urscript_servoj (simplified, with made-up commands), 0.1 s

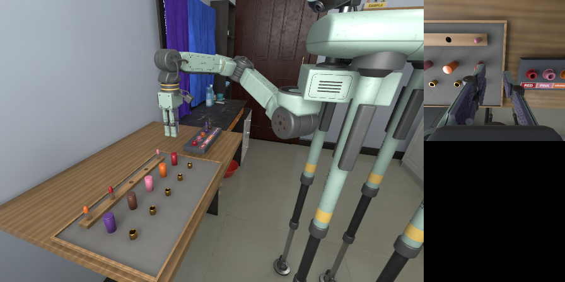R joints 53 110 -75 111 -65 95 -115, 648 59 133, 0 1 -100, -4 -100 -1, 30. Torso joints 556. Base. Camera 313 681 419, 25 -87 -43, -96 -29 1
servoj([0.9198, 1.9258, -1.3103, 1.9417, -1.1357, 1.6628, -2.0073])
rq_move(192)
set_torso([0.556])
set_base([0.000, 0.000, 0.0000])

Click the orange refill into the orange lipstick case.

servoj([0.7664, 1.9400, -1.3534, 1.8769, -1.1463, 1.6473, -1.9289])
set_torso([0.555])
